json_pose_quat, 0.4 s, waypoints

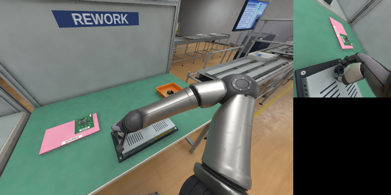R 402 -47 863, -1 0 -100, 87 49 -1, 18, tips 13 25 104, 21 55 105, 5 55 105, -9 36 48. Base. Camera 126 -42 1306, 68 -36 -63, -47 -88 0
{"arm": {"position": [0.402, -0.047, 0.863], "rotation": [0.003, -0.506, -0.863, 0.002], "gripper": 0.018, "thumb": [0.013, 0.025, 0.104], "index": [0.021, 0.055, 0.105], "middle": [0.005, 0.055, 0.105], "ring": [-0.009, 0.036, 0.048]}, "base": [0.000, 0.000, 0.000]}

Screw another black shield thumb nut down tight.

{"arm": {"position": [0.403, -0.047, 0.864], "rotation": [0.001, -0.843, -0.538, 0.002], "gripper": 0.003, "thumb": [0.014, 0.040, 0.099], "index": [0.019, 0.047, 0.102], "middle": [0.005, 0.047, 0.102], "ring": [-0.008, 0.035, 0.048]}}
